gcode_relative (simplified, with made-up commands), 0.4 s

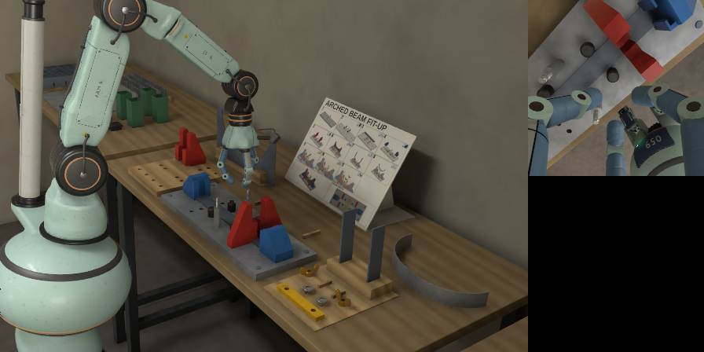R 369 -96 1040, -2 -10 -99, -95 -30 5, 33, tips 0 -24 146, 22 12 146, -22 12 146. Base. Camera -456 -1352 1706, 53 75 -40, 82 -57 4

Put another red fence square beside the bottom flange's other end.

G91 G1 X26.4 Y97.0 Z5.4 A-0.2 B-0.9 C33.6 S35.5
M100 (thumb) 0.0 -1.1 0.4
M100 (index) 0.4 1.0 0.7
M100 (middle) -0.4 0.7 1.0
